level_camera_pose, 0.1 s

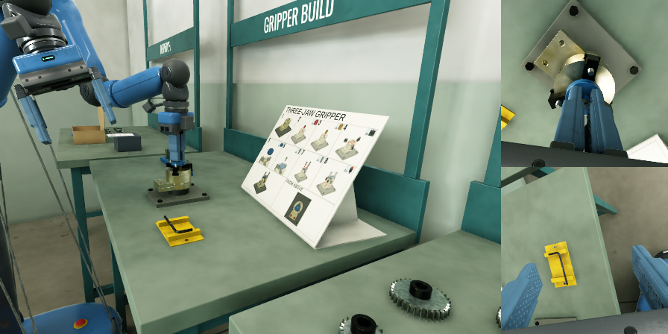R -285 66 511, 39 91 -15, -86 30 -42, 94. L -200 184 845, 0 100 0, 47 0 88, 9. Base. Camera 305, 1 24 97, 100 -3 0
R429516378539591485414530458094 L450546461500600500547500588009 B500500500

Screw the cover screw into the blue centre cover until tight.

L450546461500600500582500557000
